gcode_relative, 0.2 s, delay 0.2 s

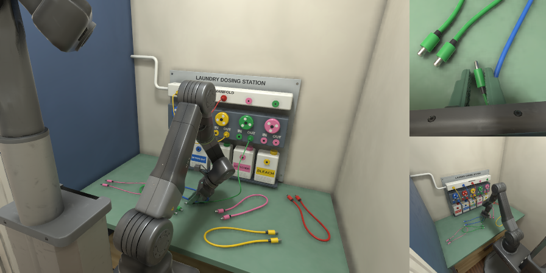R 472 38 24, -15 61 -78, 97 24 0, 18. Base. Camera -345 -300 663, 89 31 -35, 34 -94 4

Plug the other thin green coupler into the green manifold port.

G91 G1 X-0.3 Y-0.2 Z-4.1
